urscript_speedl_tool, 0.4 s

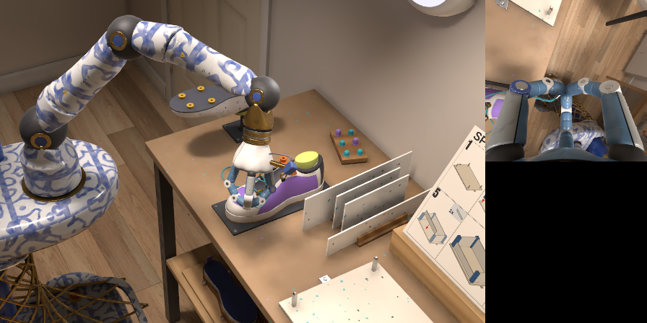R 29 1104 1154, -11 92 -38, -89 -26 -37, 2, tips 0 -10 131, 7 4 131, -8 5 132. Base. Camera 1313, 1 65 76, 100 -2 0

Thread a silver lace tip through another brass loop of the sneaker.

speedl(in_tool([-0.112, -0.096, 0.101, 0.32, -0.17, -1.49]), a=5)
rq_move(255)
set_thumb([0.000, 0.005, -0.004])
set_index([-0.002, -0.003, -0.005])
set_middle([0.004, 0.000, -0.004])
set_base([0.000, 0.000, 0.000])
